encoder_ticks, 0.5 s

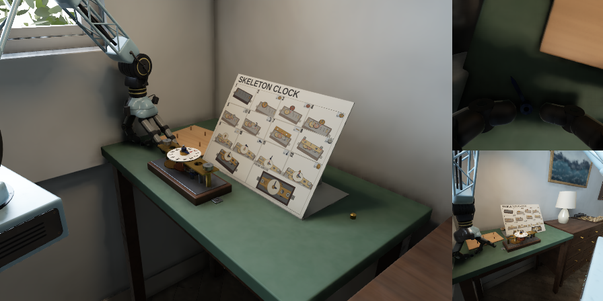R joints -44 45 -27 100 30 42 84, 684 279 8, 0 1 -100, 11 -99 -1, 25, tips 0 -25 158, 30 124 157, 0 24 160, -30 125 157. Torso joints 459. Base. Camera -81 -659 494, 74 54 -40, 59 -80 0
1551,2563,1738,3188,2388,2525,3005,25,0,-25,158,30,124,157,0,24,160,-30,125,157,459,0,0,2048

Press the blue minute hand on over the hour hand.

1548,2564,1735,3187,2386,2526,3010,14,0,-20,158,30,124,158,0,17,160,-30,124,157,459,0,0,2048
